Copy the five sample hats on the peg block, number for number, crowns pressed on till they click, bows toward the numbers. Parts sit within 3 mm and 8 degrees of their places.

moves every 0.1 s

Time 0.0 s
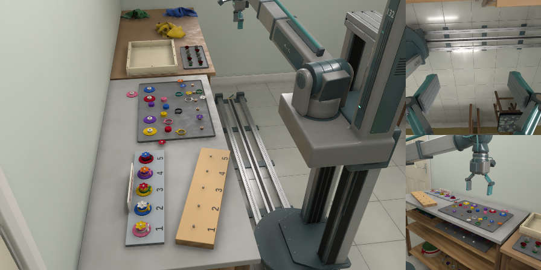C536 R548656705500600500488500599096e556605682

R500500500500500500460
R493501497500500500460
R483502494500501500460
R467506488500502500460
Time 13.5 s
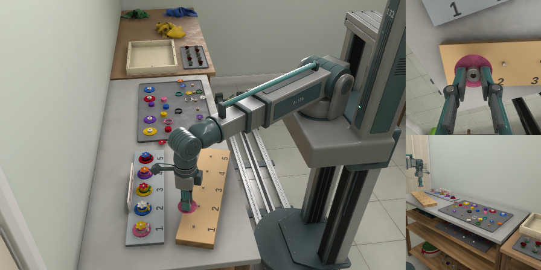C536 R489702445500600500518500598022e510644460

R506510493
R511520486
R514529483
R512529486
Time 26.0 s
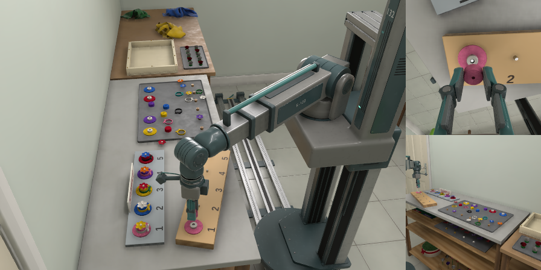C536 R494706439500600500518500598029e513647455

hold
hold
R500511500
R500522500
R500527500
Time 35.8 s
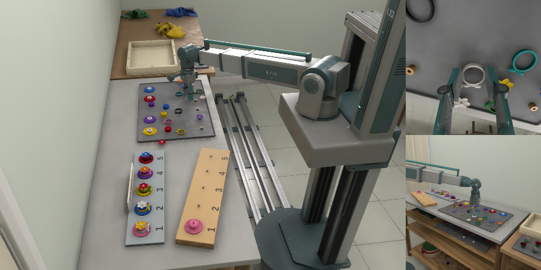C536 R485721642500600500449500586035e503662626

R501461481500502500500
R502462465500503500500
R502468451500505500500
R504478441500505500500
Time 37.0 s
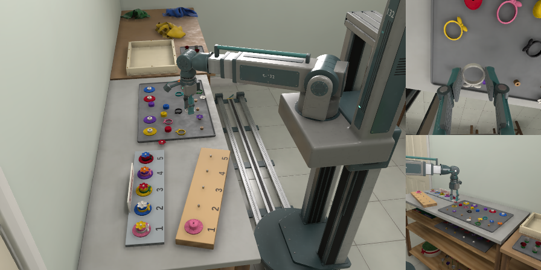C536 R488706584500600500464500593035e510647576

R504500434500505500500
R503500434499505500500
R503500434499506500500
R503500433499506500500
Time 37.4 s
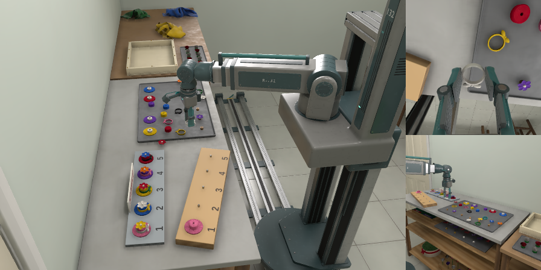C536 R489706561500600501470499595035e512647557

R504500433499506500500
R504500434499505500500
R503500434499505500500
R502500434499505500500
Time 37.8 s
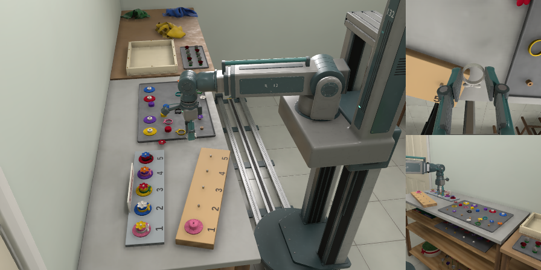C536 R490706538500600501477499597035e514647538

R502500433499505500500
R503500434499505500500
R505500434499506500500
R505500434499506500500
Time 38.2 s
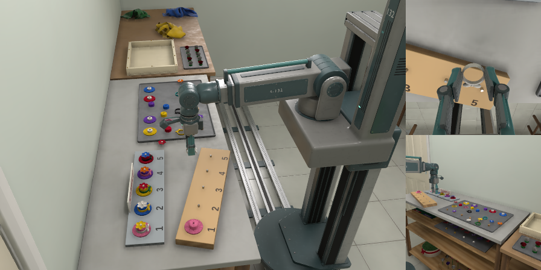C536 R491706515500600501483499599035e515647520

R504500433499506500500
R503500433499505500500
R503500433499505500500
R503500433499505500500
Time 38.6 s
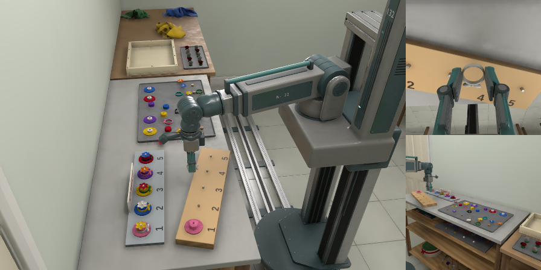C536 R492706492500600501490499599035e515647502

R503499433499505500500
R503499433499505500500
R503500434499506500500
R503500434499506500500
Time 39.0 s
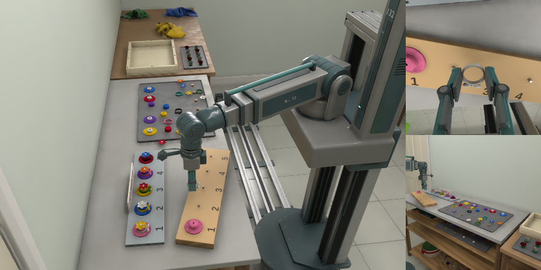C536 R493706468500600500496500600035e515647483

R503500434499506500500
R503500436500505500500
R503500441500504500500
R502500451
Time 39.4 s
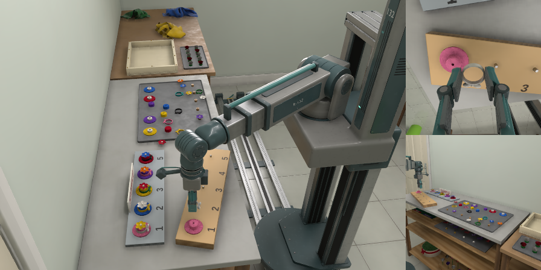C536 R494706447500600501502499600035e514648463

R501500463499502500500
R501500478
hold
hold
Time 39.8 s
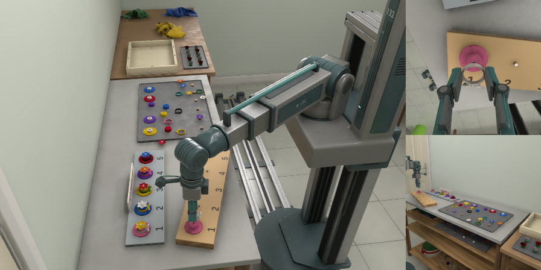C536 R494706439500600500504500600035e513648455

hold
R500510500
R500519500
R500524500
R500521500
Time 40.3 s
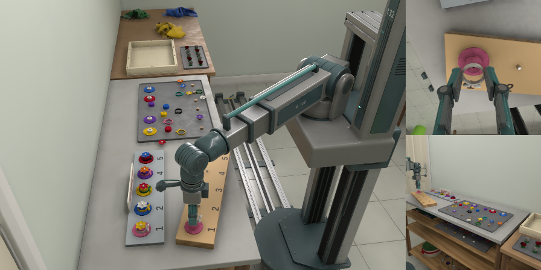C536 R494711439500600500504500600035e513652455

R500516500
R500512500
R500511500
R500511500
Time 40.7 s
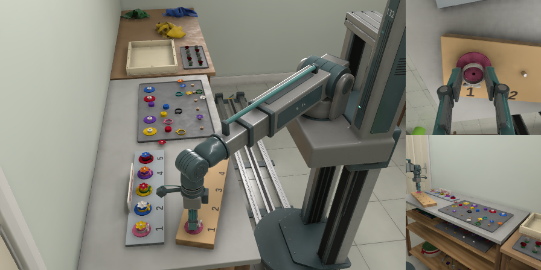C536 R494716439500600500504500600035e513656455

R500511500
R500509500
hold
hold
